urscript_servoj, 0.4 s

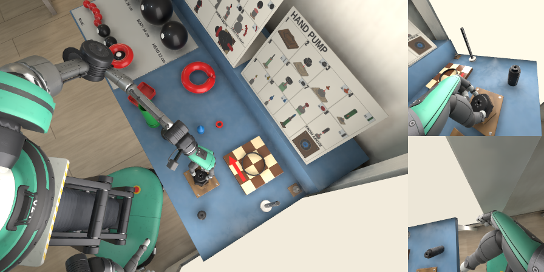R joints -18 33 -33 141 -12 -83 144, 321 -116 882, 52 55 -65, 21 -83 -52, 96, tips 15 -12 123, 21 106 124, 4 106 125, -13 107 122, -28 104 102. L joints 18 52 -44 103 44 -38 38, 449 167 799, -7 -34 -94, -99 15 2, 24, tips 15 -18 124, 16 -69 125, 6 -44 69, -10 -40 62, -21 -39 55. Torso joints 327. Camera 474 12 1759, -3 30 -95, 100 10 0
servoj([-0.3150, 0.5741, -0.5686, 2.4564, -0.2098, -1.4556, 2.5104]) # right
rq_move(0) # right
set_thumb([0.015, -0.012, 0.123]) # right
set_index([0.021, 0.106, 0.124]) # right
set_middle([0.004, 0.106, 0.125]) # right
set_ring([-0.013, 0.107, 0.122]) # right
set_little([-0.028, 0.104, 0.102]) # right
servoj([0.3094, 0.9039, -0.7699, 1.7912, 0.7699, -0.6565, 0.6634]) # left
rq_move(192) # left
set_thumb([0.015, -0.018, 0.124]) # left
set_index([0.016, -0.069, 0.125]) # left
set_middle([0.006, -0.044, 0.069]) # left
set_ring([-0.010, -0.040, 0.062]) # left
set_little([-0.021, -0.039, 0.055]) # left
set_torso([0.327])

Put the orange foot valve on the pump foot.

servoj([0.4145, 0.8983, -0.8558, 1.7976, 0.7705, -0.7286, 0.4495]) # left
rq_move(232) # left
set_thumb([0.017, -0.042, 0.119]) # left
set_index([0.019, -0.046, 0.118]) # left
set_middle([0.006, -0.044, 0.065]) # left
set_ring([-0.010, -0.040, 0.058]) # left
set_little([-0.021, -0.039, 0.053]) # left
